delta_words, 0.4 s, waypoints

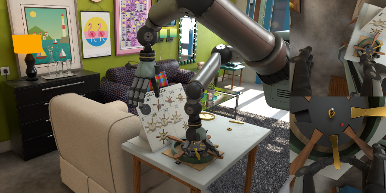R 249 600 1040, 15 99 -5, 99 -15 1, 12, tips 0 -18 128, 23 91 138, 0 12 131, -23 91 138. L 10 290 933, 0 100 0, 56 0 83, 126, tips 0 76 145, 23 -74 147, 0 -74 147, -23 -74 147. Base. Camera 640, 0 29 96, 100 -1 0

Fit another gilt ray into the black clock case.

R up 1 away 1 open 2t500499501i500500500m500501500r500500500 L right 0 B500500500
